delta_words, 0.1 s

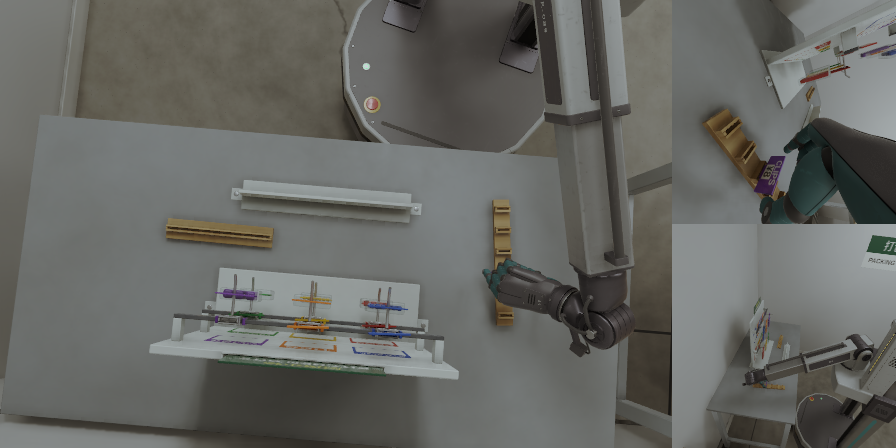R 332 1273 33, -1 86 50, -100 0 -1, 40, tips 15 7 122, 15 88 122, 6 36 86, -8 31 78, -18 32 70. Base. Camera 2066, 0 99 10, 100 0 0

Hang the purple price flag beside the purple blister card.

R down 10 tipaway 0 close 7t500504500i500494500m500500500r500500499l500501500 B500500500
